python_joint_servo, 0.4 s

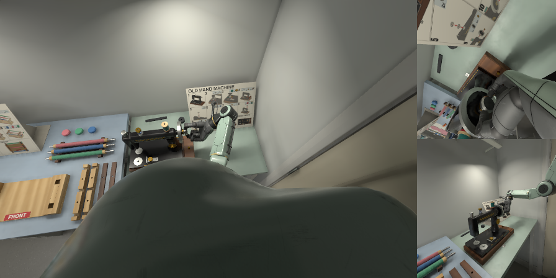R joints 34 18 73 51 -111 83, 556 -63 207, 23 97 0, -11 3 -99, 20, tips 22 29 129, 23 82 131, 8 54 76, -14 52 67. Torso joints 821. Base. Camera 89 -23 982, 43 -17 -88, -36 -93 0
arm.servo_j([0.598, 0.321, 1.272, 0.884, -1.942, 1.451])
arm.gripper.move(0.020)
arm.move_thumb(0.022, 0.029, 0.129)
arm.move_index(0.023, 0.082, 0.131)
arm.move_middle(0.008, 0.054, 0.076)
arm.move_ring(-0.014, 0.052, 0.067)
torso.move(0.821)
base.move(0.000, 0.000, 0.000)

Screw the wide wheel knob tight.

arm.servo_j([0.646, 0.176, 1.414, 0.983, -1.685, 1.023])
arm.gripper.move(0.024)
arm.move_thumb(0.022, 0.026, 0.128)
arm.move_index(0.023, 0.085, 0.130)
